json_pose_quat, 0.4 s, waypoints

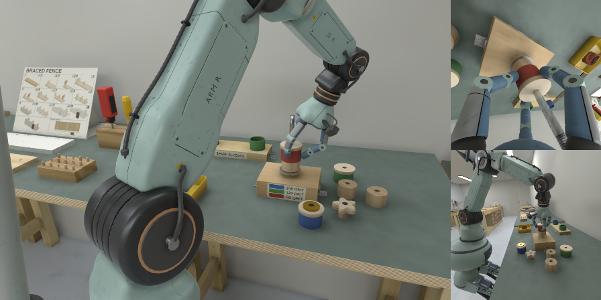R 456 -130 124, 0 39 -92, 0 92 39, 47, tips 0 -23 146, 31 16 148, -32 17 149. Base. Camera -312 -226 458, 86 33 -40, 34 -94 -5
{"arm": {"position": [0.456, -0.130, 0.124], "rotation": [0.002, -0.001, -0.980, -0.200], "gripper": 0.047, "thumb": [0.000, -0.023, 0.146], "index": [0.031, 0.016, 0.148], "middle": [-0.032, 0.017, 0.149]}, "base": [0.000, 0.000, 0.000]}

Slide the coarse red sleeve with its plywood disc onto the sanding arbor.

{"arm": {"position": [0.456, -0.130, 0.098], "gripper": 0.033, "thumb": [0.000, -0.022, 0.146], "index": [0.023, 0.014, 0.146], "middle": [-0.023, 0.015, 0.147]}}
